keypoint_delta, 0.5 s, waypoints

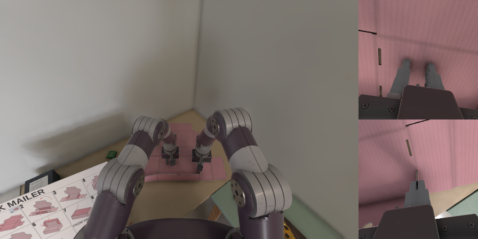R 113 752 420, 0 100 2, 100 0 -4, 2. L -50 805 472, 0 100 0, 100 0 -1, 29. Base. Camera 820, 0 69 72, 100 0 0

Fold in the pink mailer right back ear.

R501505499472499497528499494 L500510500504499499495499499
